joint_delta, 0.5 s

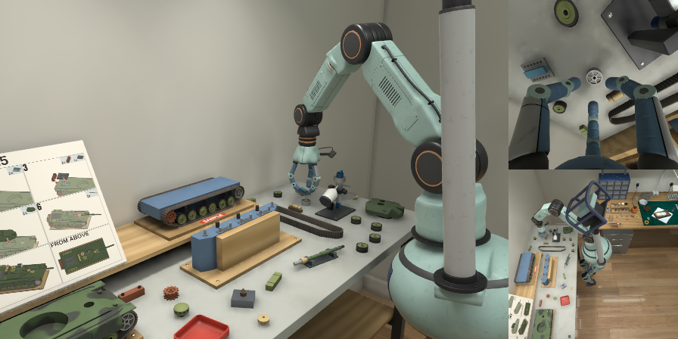R joints 29 34 96 5 44 -130, 448 -253 67, -1 0 -100, -13 99 1, 43, tips 0 -30 147, 26 15 147, -25 15 147. Torso joints 277. Base. Camera -151 973 530, 53 -80 -28, -83 -55 0

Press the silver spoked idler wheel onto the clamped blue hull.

R499510503502485499501t500500500i500500501m499500500 B500500500
